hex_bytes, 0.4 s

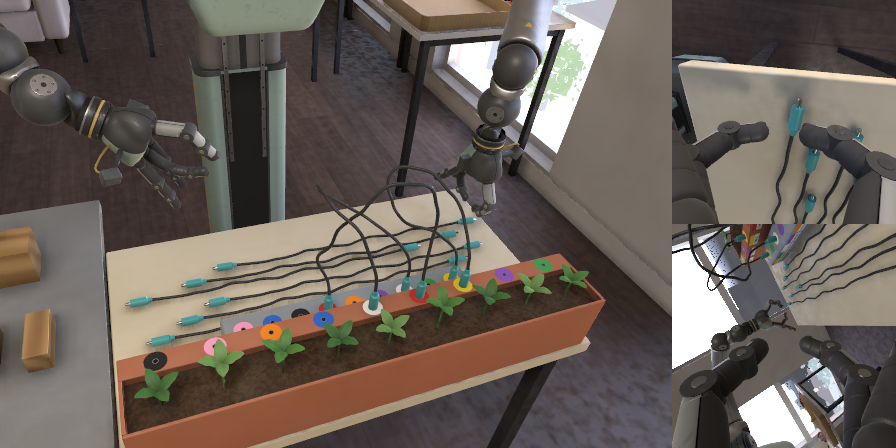R -176 472 696, 89 45 8, -45 86 24, 27, tips 0 -23 145, 23 101 131, 0 21 147, -23 102 130. L 327 674 886, 0 100 1, 36 1 -93, 24, tips 0 22 129, 23 -100 131, 0 -20 130, -23 -101 131. Base. Camera 711, 4 64 77, 100 -7 0

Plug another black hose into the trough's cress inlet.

800800800800800800C8B8008008008008008008008008008008008007FC8578B1800800800CF08008008008007F47FE8008008008007F17FB800800800
